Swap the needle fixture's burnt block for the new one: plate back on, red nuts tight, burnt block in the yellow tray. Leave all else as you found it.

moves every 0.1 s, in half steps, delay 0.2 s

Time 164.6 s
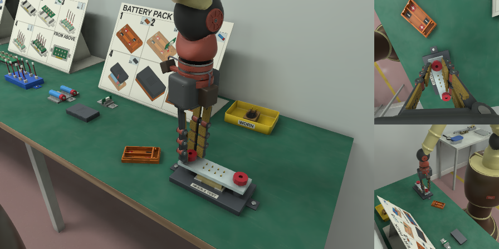C533 R508592373500600499585500553028e457440333

R500496498500612498500
R500496498500614500500
R500496498500606500510
R500496498500568498509
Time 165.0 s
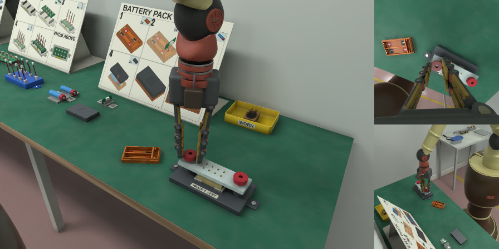C533 R508592373500600500596500473028e457440333

R500496498500528498500
R500496498500508500500
hold
hold
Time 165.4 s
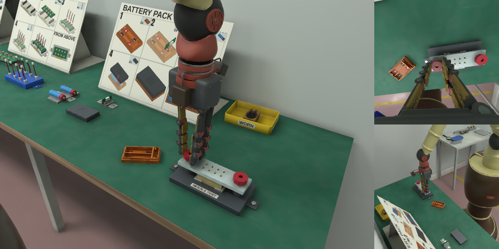C533 R508592373500600500577500436030e457440333

hold
hold
hold
R498498498500454500500
R498498498500406500500
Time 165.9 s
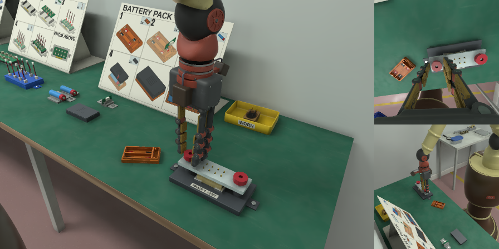C533 R508592373500600500576500435037e457440333

R498496498502386500500
R498496496502386500500
R500496496500388500500
R500498498500388500500
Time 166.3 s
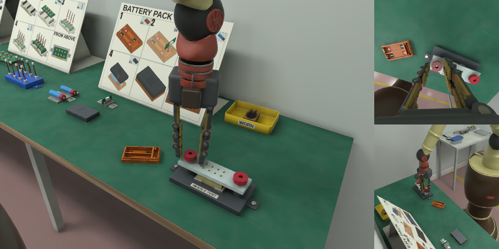C533 R508592373500600500600500505037e457440333

R500496498500386500500
R498496498500386500500
R498496498500386500500
R498498498500386500500
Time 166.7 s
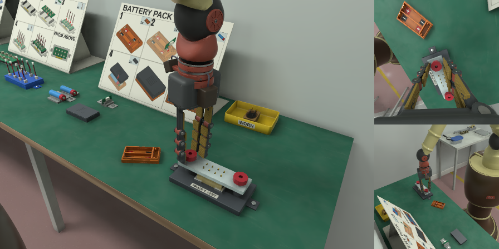C533 R508592373500600500564500577037e457440333

R500498496500386500500
R500496496500386500500
R500496498500388500500
R498496498500388500500
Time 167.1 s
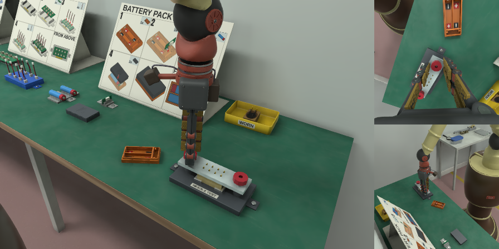C533 R508592373501600500485500599037e457440333

R498496498500386500500
R500496498500386500500
R500496498500386500500
R498498498500386500500
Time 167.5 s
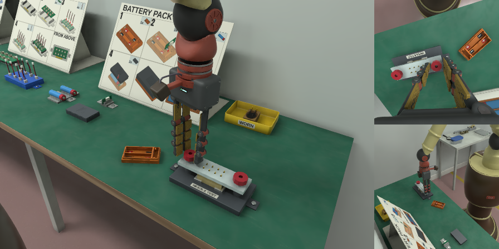C533 R508592373501600500417500556037e457440333

R498498498500386500500
R498496498500388500500
R500496498500388500500
R500496496500386500500
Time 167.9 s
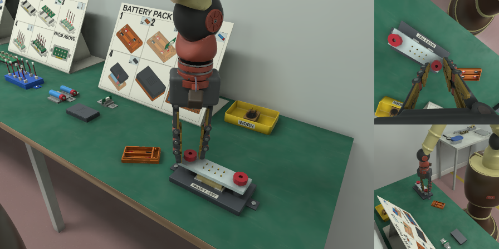C533 R508592373500600500403500476037e457440333

R500498496500386500500
R498496498500386500500
R498496498500386500500
R498496498500386500487
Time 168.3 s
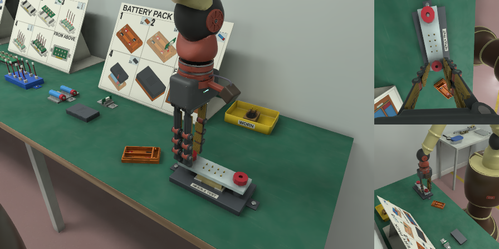C533 R508592373500600500453500412037e457440333

R498496498500388500500
R498496498500396500500
R500496498502434500500
R500498498502486500500
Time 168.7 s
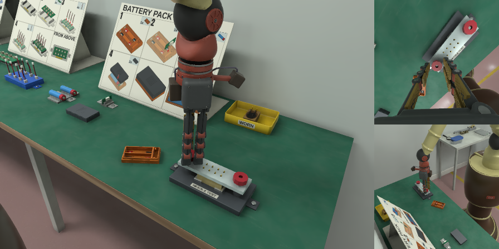C533 R508592373500600500532499405034e457440333

R500498498500546500500
R500498498500590500500
R500498498500610500495
R500498498500612500500
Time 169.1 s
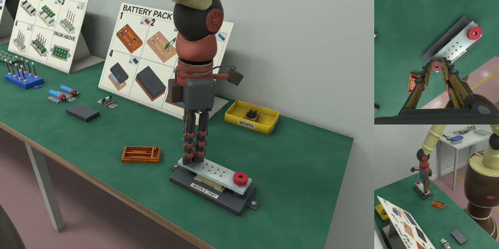C533 R508592373500600500509500400028e457440333

R500498498500612500500
R498498498500614500500
R498498498500614500500
R498498498500612500500
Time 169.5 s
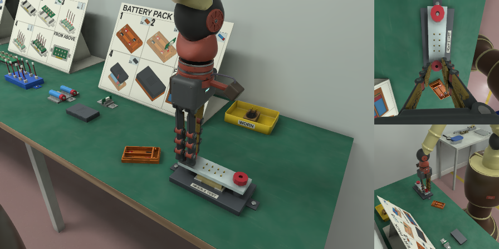C533 R508592373500600500433500426028e457440333

R498498498500612500500
R498498498500614500500
R498498498500614500500
R498498498500612500500
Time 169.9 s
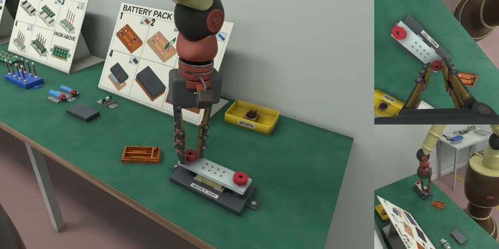C533 R508592373500600500400500500028e457440333

R498498498500612500500
R498498498500614500500
R498498498500614500500
R498498498500614500500
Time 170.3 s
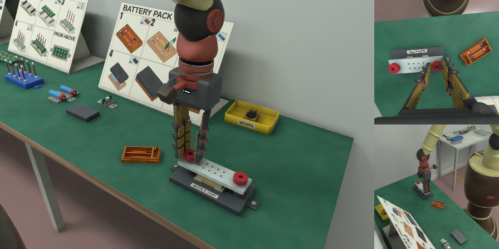C533 R508592373500600500432500573028e457440333

R498498498500612500500
R498498498500612500500
R498498500500614500500
R498498500500614500500
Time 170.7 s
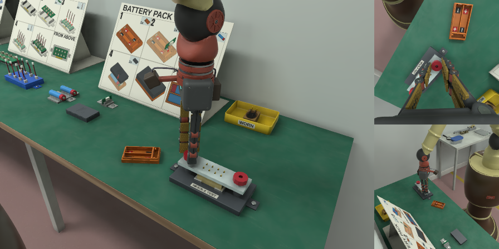C533 R508592373500600500508500600028e457440333

R498498500500612500500
R498498500500612500500
R498498500500614500500
R500498500500614500500
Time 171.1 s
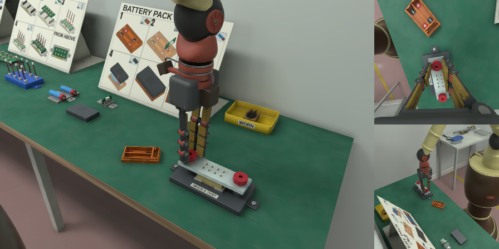C533 R508592373500600500579500561028e457440333

R500498500500612500500
R500498500500612500500
R500498500500614500500
R500498498500606500510
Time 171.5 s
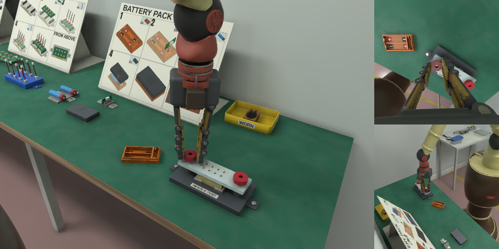C533 R508592373500600500599500483028e457440333

R500498498500568500509
R500498498500528500500
hold
hold
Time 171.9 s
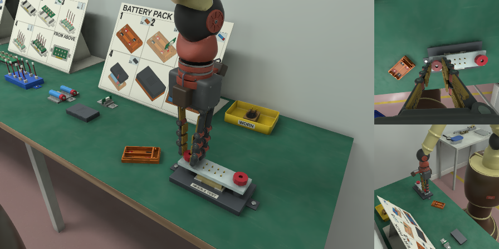C533 R508592373500600500577500436028e458440333

R498496498
hold
hold
hold
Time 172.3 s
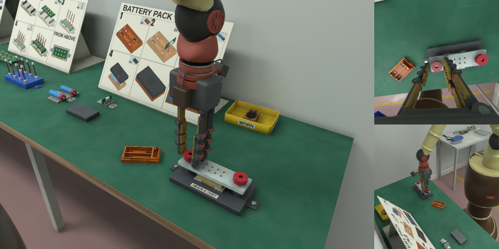C533 R508592373500600500577500436037e458440333

R500496498500454500500
R500496498502408500500
R498496498502388500500
R498498496500388500500
R498496498500386500500
